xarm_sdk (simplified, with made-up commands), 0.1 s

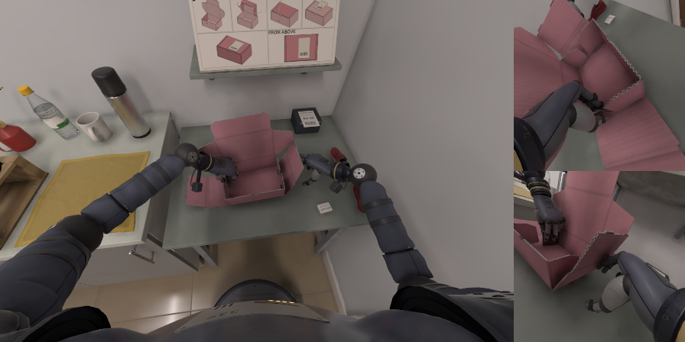R 532 -185 78, 17 44 -88, 78 49 39, 67, tips 15 6 125, 24 88 125, 6 88 125, -10 40 66, -21 39 60. L 542 86 36, 14 2 -99, -15 99 0, 0, tips 15 -36 124, 22 -49 124, 5 -49 124, -10 -43 55, -22 -42 50. Base. Head -3 54. Camera 121 -4 672, 59 -3 -81, -5 -100 0
right.set_servo_cartesian([532.3, -184.7, 77.6, 156.0, -15.2, 128.9])
right.set_gripper_position(597)
right.move_thumb(15.4, 5.9, 124.6)
right.move_index(24.2, 88.5, 125.5)
right.move_middle(6.4, 88.2, 125.5)
right.move_ring(-10.3, 40.2, 65.9)
right.move_little(-21.5, 39.1, 59.6)
left.set_servo_cartesian([542.2, 85.6, 35.9, -179.7, 8.3, -171.5])
left.set_gripper_position(0)
left.move_thumb(15.3, -36.4, 124.1)
left.move_index(22.2, -48.9, 124.3)
left.move_middle(5.1, -49.2, 124.1)
left.move_ring(-10.0, -43.2, 55.4)
left.move_little(-21.8, -41.8, 50.4)
base.move(0.0, 0.0, 0.0)
head.move(-3.0, 54.0)

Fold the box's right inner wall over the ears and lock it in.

right.set_servo_cartesian([533.6, -171.3, 83.1, 153.8, -10.4, 136.4])
right.set_gripper_position(594)
right.move_thumb(15.2, 6.3, 124.6)
right.move_index(25.3, 87.7, 125.4)
right.move_middle(6.5, 88.2, 125.6)
right.move_ring(-10.4, 40.3, 66.0)
right.move_little(-21.0, 38.8, 59.8)
left.set_servo_cartesian([541.5, 86.4, 26.8, -180.0, 7.8, -171.5])
left.move_thumb(19.3, -56.8, 116.5)
left.move_index(20.2, -39.2, 119.7)
left.move_middle(5.4, -43.2, 121.6)
left.move_ring(-10.1, -42.9, 55.6)
left.move_little(-21.3, -41.3, 51.4)
head.move(-3.1, 54.1)
